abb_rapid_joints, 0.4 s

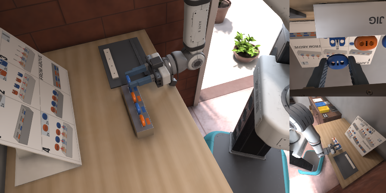R joints 112 55 127 124 86 -4, 42 -530 93, 56 -83 -10, 83 56 -4, 37. Torso joints 501. Base. Camera 542 -318 664, -60 -20 -78, -26 97 -5
MoveAbsJ [112.3,55.4,127.0,124.0,85.7,-4.4], vmax, fine, tool0;
g_MoveTo 36.9;
Set_torso [500.9];
Set_base [0.0,0.0,0.0];

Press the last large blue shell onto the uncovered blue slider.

MoveAbsJ [111.9,56.5,127.2,125.7,87.0,-2.5], vmax, fine, tool0;
g_MoveTo 27.2;
Set_base [0.3,0.0,0.0];
